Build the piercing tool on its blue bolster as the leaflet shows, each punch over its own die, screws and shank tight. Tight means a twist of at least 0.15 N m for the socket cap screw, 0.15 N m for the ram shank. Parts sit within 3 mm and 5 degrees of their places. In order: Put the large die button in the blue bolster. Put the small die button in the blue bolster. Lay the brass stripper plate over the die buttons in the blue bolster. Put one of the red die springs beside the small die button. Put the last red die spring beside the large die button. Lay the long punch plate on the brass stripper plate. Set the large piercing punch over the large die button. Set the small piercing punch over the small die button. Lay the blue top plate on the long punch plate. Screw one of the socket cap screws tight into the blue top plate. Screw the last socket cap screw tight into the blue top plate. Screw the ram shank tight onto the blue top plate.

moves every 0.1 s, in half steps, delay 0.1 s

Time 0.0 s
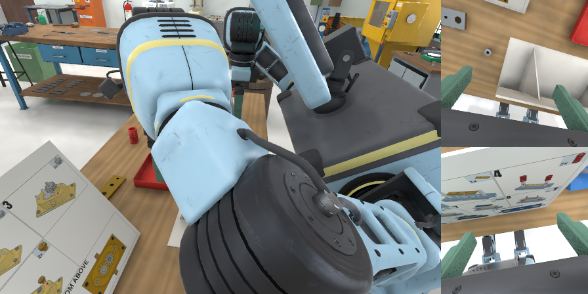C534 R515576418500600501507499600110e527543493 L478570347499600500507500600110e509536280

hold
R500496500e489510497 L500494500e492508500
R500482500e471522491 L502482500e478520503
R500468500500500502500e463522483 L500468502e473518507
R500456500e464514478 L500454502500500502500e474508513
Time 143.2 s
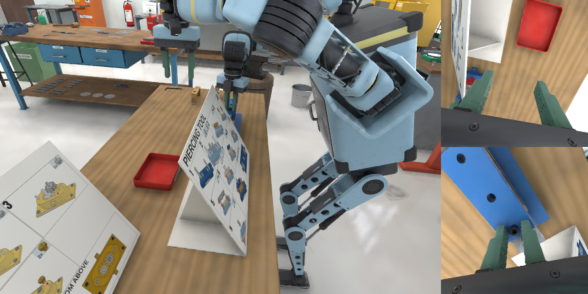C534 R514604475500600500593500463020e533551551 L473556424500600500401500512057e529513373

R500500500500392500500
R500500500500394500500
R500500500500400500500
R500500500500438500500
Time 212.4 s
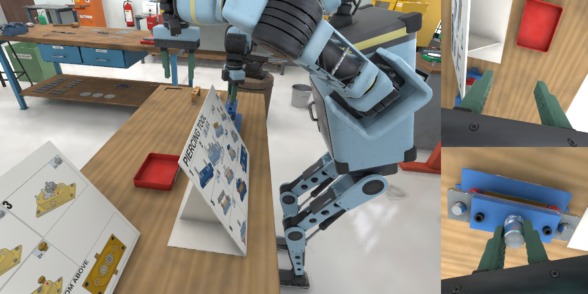C534 R516599487500600500512500401024e538547563 L473557424500600500401500512057e529513373

R500500500499610498500
R500500500499610498500e503488501
R500500500498610501500
R500500500498612501500
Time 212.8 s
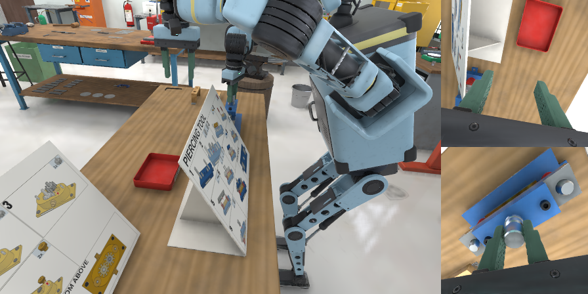C534 R516599488500600500443500418024e538546563 L473556425500600500401500512057e529513373

R500500500498610501500
R500500500498602501500
R500500500498564501500
hold
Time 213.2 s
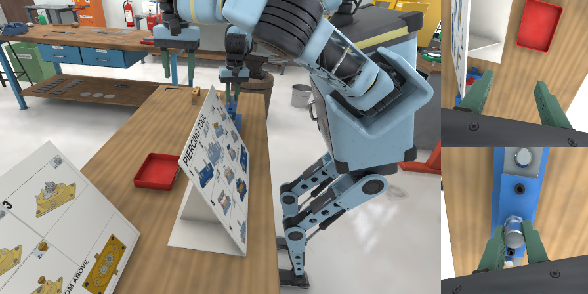C534 R516599488500600500401500486024e538545563 L473557424500600500401500512057e529513373

R500500500500504500500
hold
hold
R500500500500500500510
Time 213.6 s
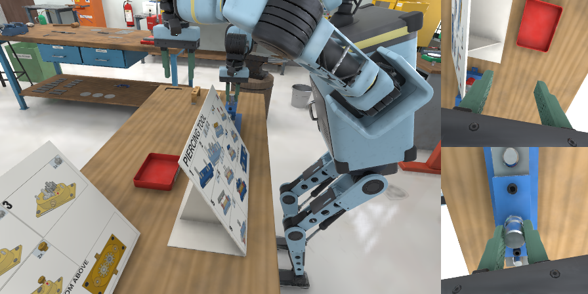C534 R516599488500600500400500496024e538545563 L473556424500600500401500512057e529513373

R500500500500500500508
hold
hold
R500500500500492500500
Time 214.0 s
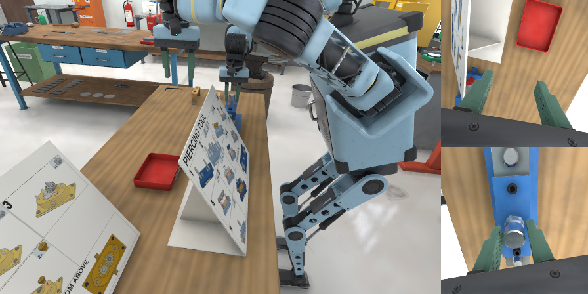C534 R516599488500600500400500496032e538545563 L473556424500600500401500512057e529513373

R500500500500452500500
R500500500500412500500
R500500500500394500500e501498502
R500500500500390500500
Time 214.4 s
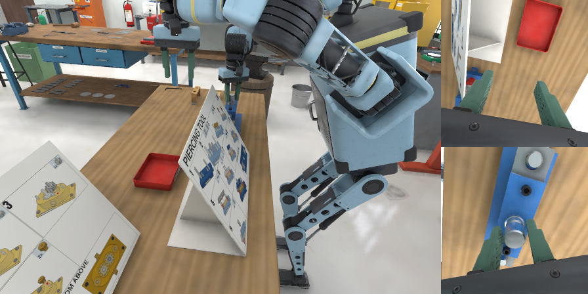C534 R516600488500600500412500453032e538546563 L473557424500600500401500512057e529513373

R500500500500390500500
R500500500500392500500
R500500500499392503500
R500500500499390503500
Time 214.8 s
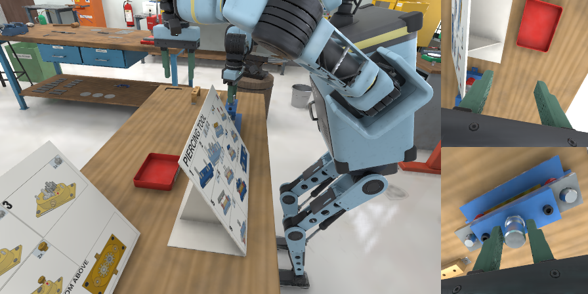C534 R516599488500600500475500403032e538547563 L473556424500600500401500512057e529513373

R500500500500390500500
R500500500502388499500
R500500500500390500500e499498498
R500500500500390500500
